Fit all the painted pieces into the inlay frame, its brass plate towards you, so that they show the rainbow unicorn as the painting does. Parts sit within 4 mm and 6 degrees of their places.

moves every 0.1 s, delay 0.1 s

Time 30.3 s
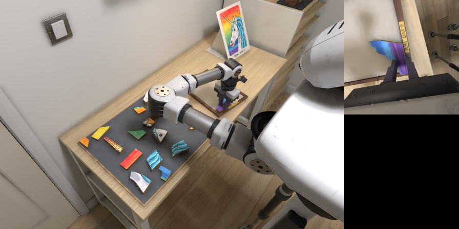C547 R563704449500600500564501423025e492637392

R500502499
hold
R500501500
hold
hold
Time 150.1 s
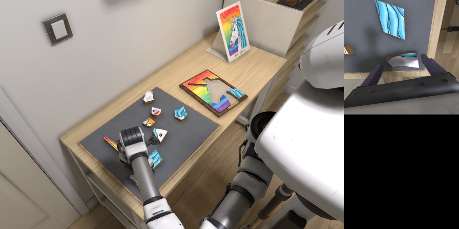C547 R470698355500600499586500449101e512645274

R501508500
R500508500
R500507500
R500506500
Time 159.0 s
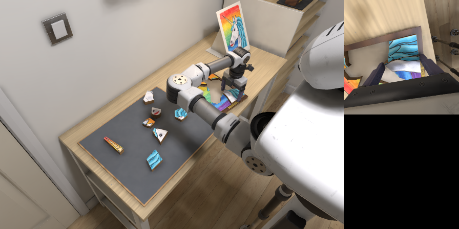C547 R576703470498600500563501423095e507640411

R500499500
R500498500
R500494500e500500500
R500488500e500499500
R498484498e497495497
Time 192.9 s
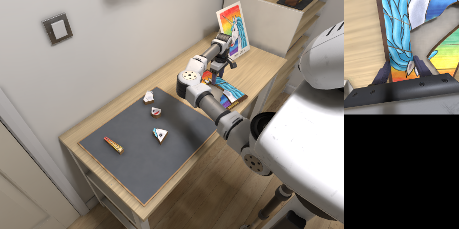C547 R563702497500600499437499422063e516641419

R501502501501500501500
R500501500
hold
hold
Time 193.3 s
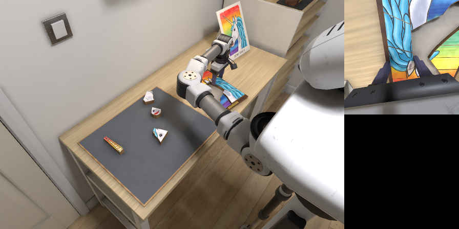C547 R563702497498600500438499422063e516642419

hold
hold
R500501500500500500514
R500501500500500500504
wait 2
R500499500
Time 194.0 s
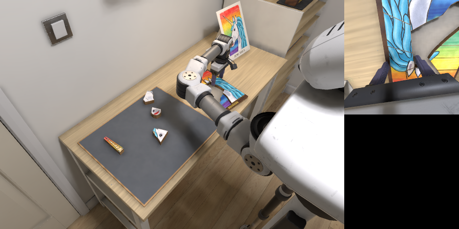C547 R563703497499600500438499422077e516642419

R500497500
R500493500
R500488500
R498484499500498500500e498496498
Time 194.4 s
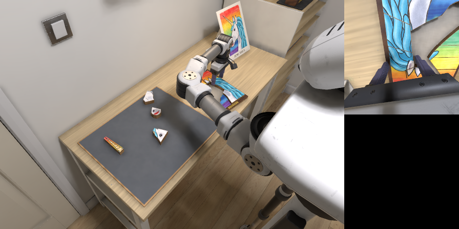C547 R563701497498600500438499422066e516641419

R495484496500496500500
R488487490500492500463
R481491484500487500500
R472496477500480500500
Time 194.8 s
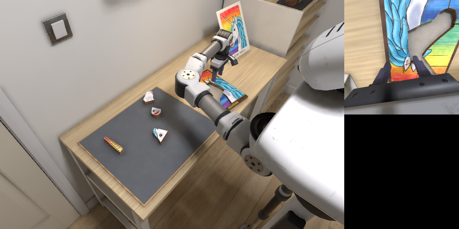C547 R561695496499600501442500419053e514639417

R465499470500474500500
R457500463500469500500
R452500458499464499500
R449500456499462499500
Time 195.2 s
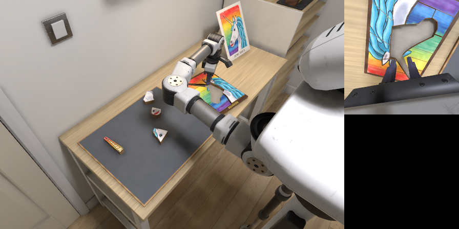C547 R547694484498600501473500404030e501638405

R447500455500461500500
R447500454500461500500e470501445
R447500454499461500500
R447500454499461499500
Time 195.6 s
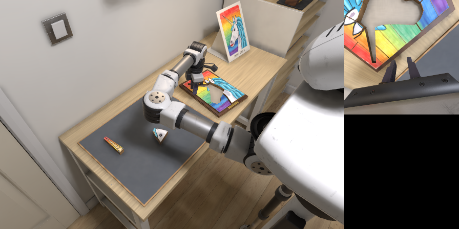C547 R526694466499600501527501404030e487637383

R447500454500461500500
R447500455500461500500
R447500455499461500500
R446500455499461500500
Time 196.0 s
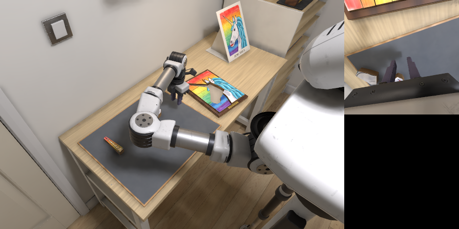C547 R504694447499600500574501433030e479637359

R447500454500461500500
R447500454500461500500
R447500454499461500500e504502455
R447500455499461500500
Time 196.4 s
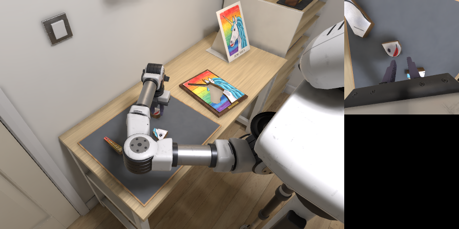C547 R482694429499600500598501482030e479636337

R447501455500461500500
R448501455500462500500
R450502457500463500500
R455504461499467500500
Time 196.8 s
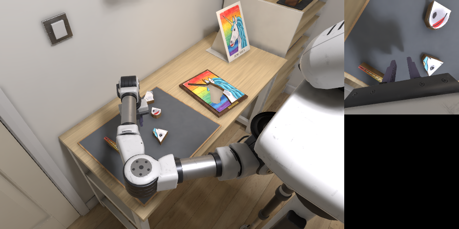C547 R460695410500600499593500537030e482636321

R461506467499472501500
R470506474500478501500
R478506481500484500500
R486505488500490500500
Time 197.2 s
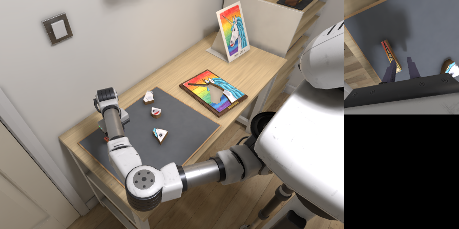C547 R444696396500600499570501571030e484637314

R493503494500495500500
R497501498500498501500
hold
hold
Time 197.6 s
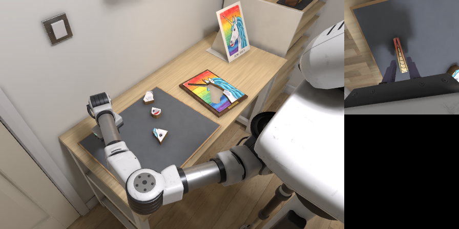C547 R440698393500600499563501578030e484637313

hold
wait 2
R500501500
R500502500
R500503500
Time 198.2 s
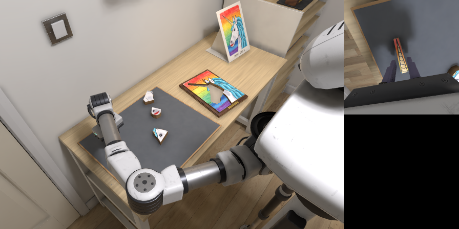C547 R440698393499600499563501578030e484637313

R500505500
R500506500
R500507500
R500506500
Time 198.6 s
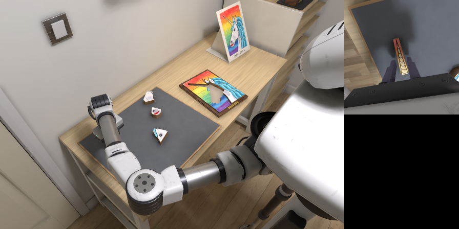C547 R440700393499600499563501578030e484638313

R500506500
hold
R500502500
hold
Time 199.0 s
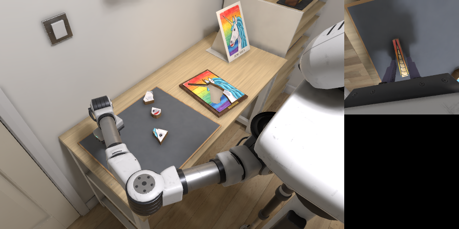C547 R440702393499600499563501578030e484639313

R500500500500500500497
R500500500500500500496
R500500500500500500508
hold
R500500500500500500497
hold
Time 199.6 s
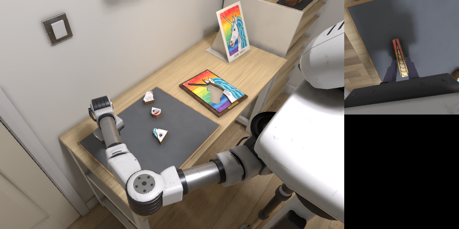C547 R440702393499600499563501578026e484639313

hold
R500500500500500500497
hold
R500500500500500500497
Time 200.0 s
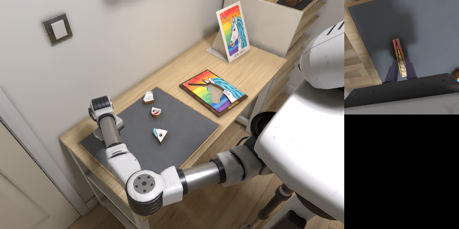C547 R440702393499600499563501578020e484639313

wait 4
R500498500
R500495500
R500489500
R501483501
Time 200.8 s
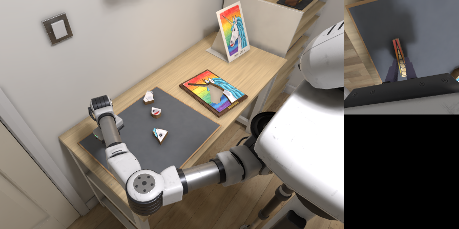C547 R440701393499600499563501578019e484639313

R503480503500499500500
R507481507
R515487514500498500500
R523493522500496500500
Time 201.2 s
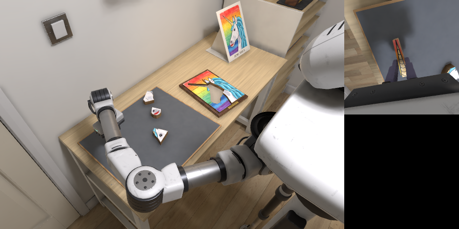C547 R442693395499600499562501578019e484635313

R532498531500495500500e495500515
R538499539500494500500e493501522
R545500545500493500500
R549500549500492500500
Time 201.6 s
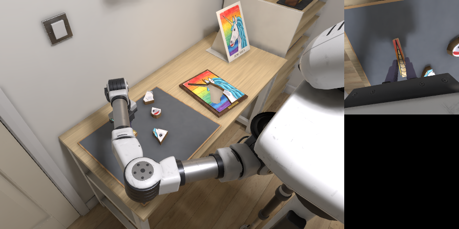C547 R455692408499600499556501583019e482634319

R552500551500492499500
R552500551500492499500
R553500551500492500500
R553500551501491500500
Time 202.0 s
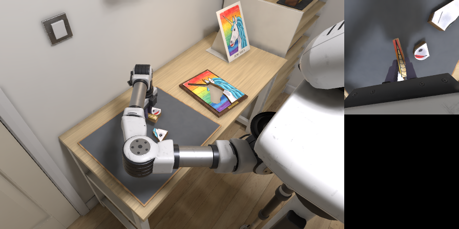C547 R477692429499600499546502589019e479633335

R553500552501491500500e501502553
R552500552500492500500
R552500552500492500500
R552500551500492500500
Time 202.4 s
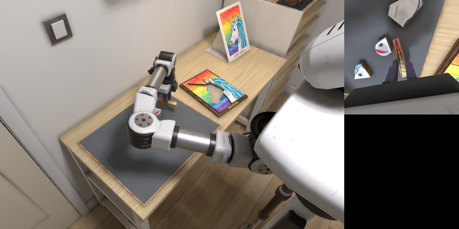C547 R498692450498600499535502594019e480632358

R552500551501492500500
R552501551501492500500
R550502549501492500500
R547503546500492500500
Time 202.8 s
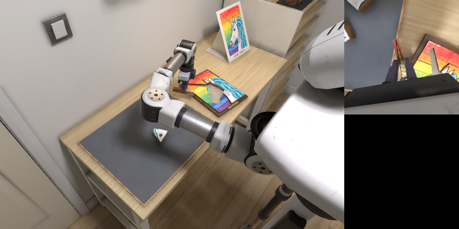C547 R520693471498600499524501597019e487631382

R541505540500493500500
R534507534500495500500
R524508525501496500500
R516506517501497500500
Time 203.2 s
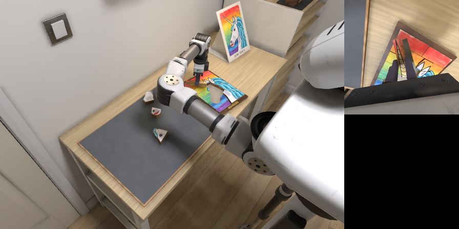C547 R536695486498600499515501599019e499632402

R509504509
R504502504
hold
R500500501
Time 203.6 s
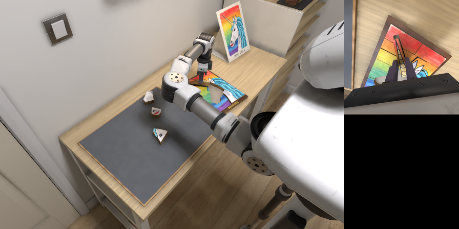C547 R539696490498600499513501599019e503634406

hold
hold
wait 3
R500502500
R500504500499500500500
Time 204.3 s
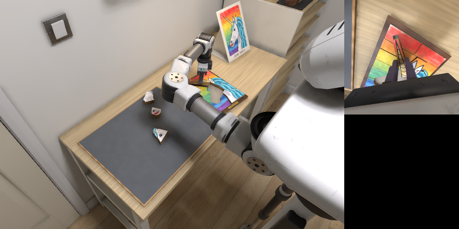C547 R539696490498600500513501599019e503634407

R500505500
R500504500
R500504500
R500504500
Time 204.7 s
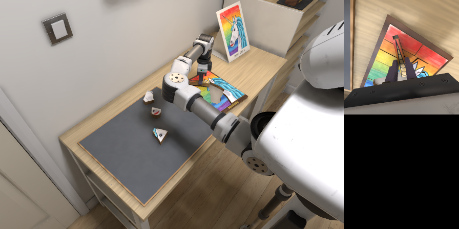C547 R539698490498600499513501599019e503634407

R498505500
R495505500501499499500
R496505500
R498505500
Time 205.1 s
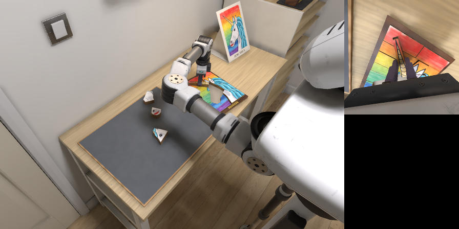C547 R538700490499600500512501599019e503636407

R500504500
R500503500
hold
hold
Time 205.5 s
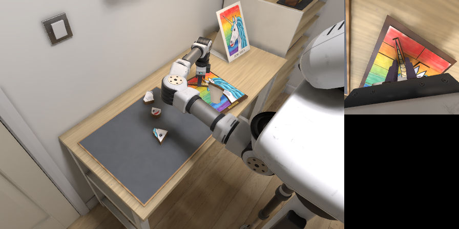C547 R538702490499600500512500599019e502637406

hold
hold
hold
R500501500500500500504
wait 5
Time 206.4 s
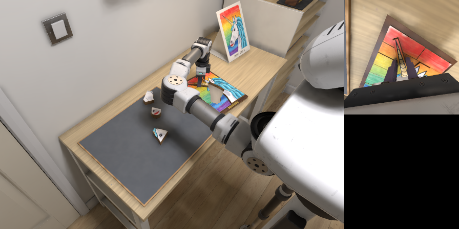C547 R538702490499600500512501599023e502637406

R500499500
R499497501
R499493500
R500489500
R499486497e498495497
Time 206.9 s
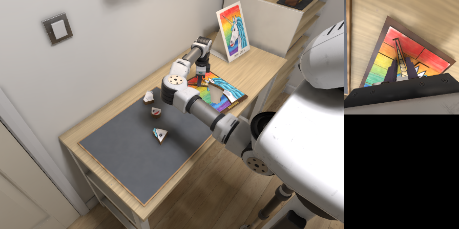C547 R538701490499600500512500599023e502636406

R496485493500502500500e495495494
R492488486500504500540e489496487
R487492477500507500540
R481496466500509500540
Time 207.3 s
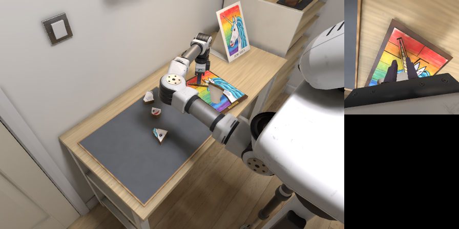C547 R536695487499600500515500599023e500634403

R474499456500512500540
R470500447500514500540
R466500440499516500540
R464499437499518500540
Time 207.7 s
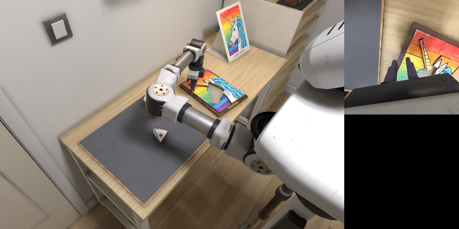C547 R527695470499600500530500595023e489633387

R463499436499518500532
R464500435499518499500e483505428
R464501435499518499500e489505426
R464502436500518500500e496503427
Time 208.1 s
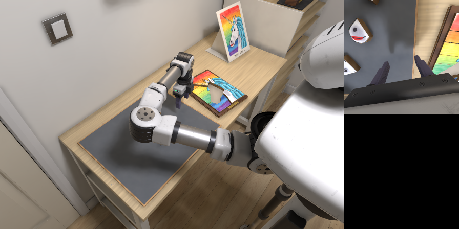C547 R512694445499600500553501585068e480632359

R464502438500517500500e502502429
R468504444499515500500e506504438
R472506452499513500500e508507447
R479507463499510500500e508507460
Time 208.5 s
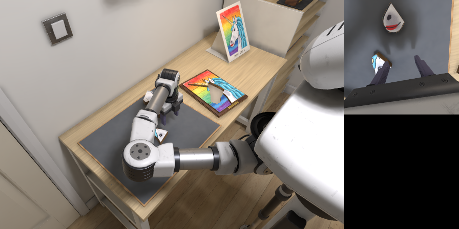C547 R497695420500600500571500570068e480634330

R485507473499507500500e507505471
R490506483500505500500e506501483
R494503492e503501492
R498501497
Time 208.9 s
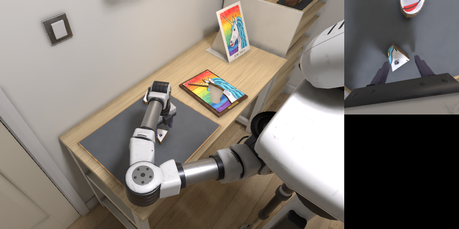C547 R491698408500600499579500561068e483636317

hold
hold
hold
R500499500
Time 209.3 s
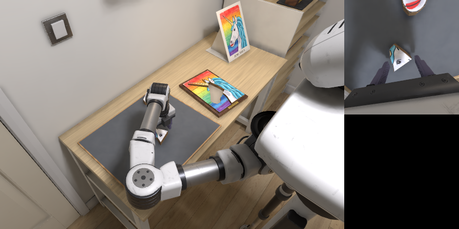C547 R490698407500600500579500561068e483636316

hold
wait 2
R500501500
R500502500
R501505499
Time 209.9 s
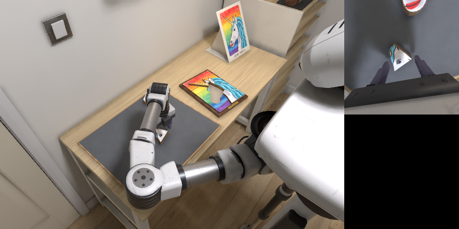C547 R490698407500600499579500561068e483636316

R501507499
R500507500
R500506500
R500505500
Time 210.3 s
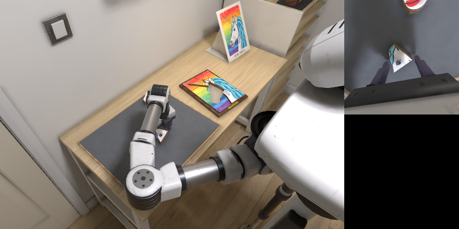C547 R490701406500600499579500561068e483637316

R500503500
hold
hold
R500500500500500500460
R500500500500500500460
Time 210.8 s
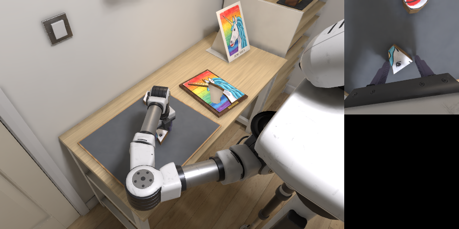C547 R490702407500600499579500561068e483638316

R500500500500500500460
R500500500500500500460
R500500500500500500490
R500500500500500500490
R500500500500500500490
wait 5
R500498500
R500496500
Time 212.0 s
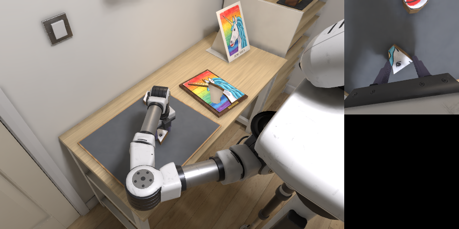C547 R490702407500600499579500561058e483638316

R500490500
R501484501
R503481503
R506482506500501500500
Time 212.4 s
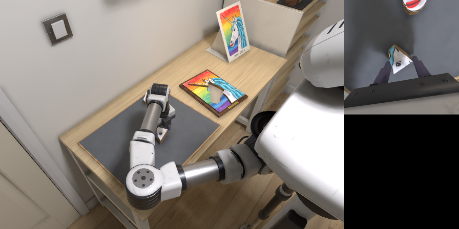C547 R490698407500600500579500561058e483636316

R511487513500502500500
R518492520500504500500
R526497530500505500500
R533499537500506500500
